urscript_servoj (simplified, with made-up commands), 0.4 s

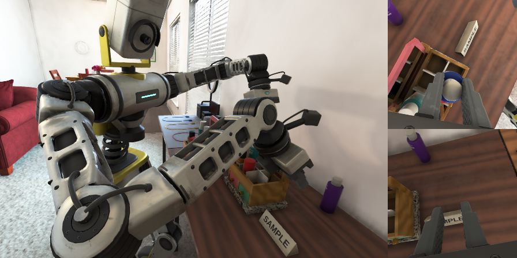R joints 66 31 -55 102 -123 76 22, 548 -51 237, 52 41 -75, 62 -79 -1, 23. L joints 114 49 -98 110 -81 72 24, 467 140 292, 31 -25 -92, -62 -78 0, 23. Torso joints 401. Base. Camera 459 -486 473, -34 88 -33, 92 38 5
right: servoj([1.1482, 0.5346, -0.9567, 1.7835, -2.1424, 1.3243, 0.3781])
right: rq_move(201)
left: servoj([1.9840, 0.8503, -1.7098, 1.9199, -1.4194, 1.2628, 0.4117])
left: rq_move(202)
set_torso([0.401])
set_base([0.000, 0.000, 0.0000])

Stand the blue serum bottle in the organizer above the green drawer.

right: servoj([1.1468, 0.5351, -0.9570, 1.7839, -2.1430, 1.3228, 0.3778])
left: servoj([1.8487, 0.8253, -1.7277, 1.8831, -1.4051, 1.1401, 0.0796])
left: rq_move(216)
